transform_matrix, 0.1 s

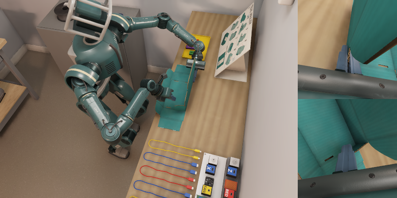R 478 -65 88, 53 31 -79, 84 -18 50, 0. L 544 133 38, 3 -85 -53, -100 -4 1, 2. Base. Camera 703 -816 1198, -26 52 -81, 94 33 -9
right matrix: -0.012 0.845 0.535 0.478 0.934 -0.182 0.308 -0.065 0.357 0.503 -0.787 0.088; gripper: 0.000
left matrix: 0.028 -0.999 0.033 0.544 -0.530 -0.043 -0.847 0.133 0.848 0.006 -0.530 0.038; gripper: 0.002
base: 0.000 0.000 0.000

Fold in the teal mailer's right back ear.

right matrix: 0.084 0.813 0.576 0.474 0.899 -0.312 0.308 -0.066 0.430 0.492 -0.757 0.087; gripper: 0.040
left matrix: 0.025 -0.999 0.036 0.544 -0.530 -0.043 -0.847 0.133 0.848 0.002 -0.530 0.037; gripper: 0.000
